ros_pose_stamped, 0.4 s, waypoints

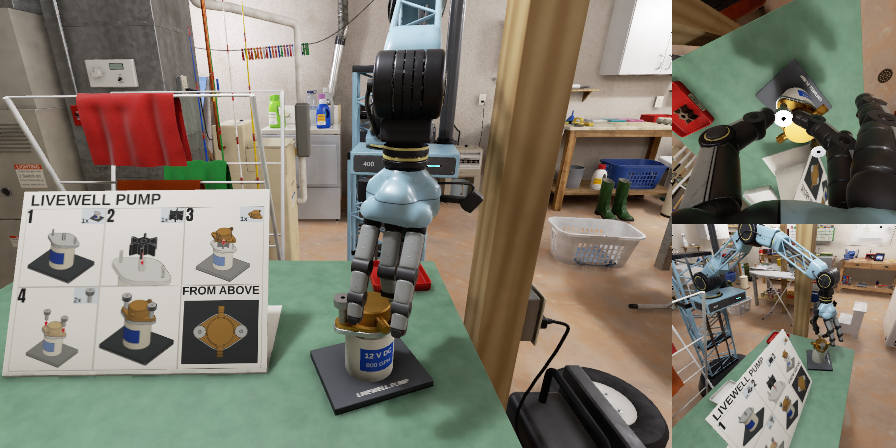R 903 69 1035, 0 0 -100, 97 -25 0, 21, tips 0 -24 176, 30 100 174, 0 21 178, -30 95 176. Base. Camera 1400 73 1316, -92 -18 -36, -19 98 -1
pose: {position: {x: 0.9028, y: 0.0687, z: 1.0347}, orientation: {x: 0.790, y: 0.614, z: 0.002, w: 0.001}}
gripper: {position: 0.0214}
thumb: {thumb_x: 0.0000, thumb_y: -0.0240, thumb_z: 0.1755}
index: {index_x: 0.0303, index_y: 0.1005, index_z: 0.1742}
middle: {middle_x: 0.0000, middle_y: 0.0206, middle_z: 0.1777}
ring: {ring_x: -0.0303, ring_y: 0.0948, ring_z: 0.1765}
base: {forward: 0.0000, left: 0.0000, turn_left: 0.000}

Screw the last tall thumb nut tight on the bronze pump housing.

pose: {position: {x: 0.9030, y: 0.0692, z: 1.0355}, orientation: {x: 0.809, y: 0.588, z: 0.003, w: 0.000}}
gripper: {position: 0.0254}
thumb: {thumb_x: 0.0000, thumb_y: -0.0264, thumb_z: 0.1757}
index: {index_x: 0.0303, index_y: 0.1016, index_z: 0.1741}
middle: {middle_x: 0.0000, middle_y: 0.0225, middle_z: 0.1771}
ring: {ring_x: -0.0303, ring_y: 0.0947, ring_z: 0.1765}
base: {forward: -0.0002, left: 0.0000, turn_left: 0.000}
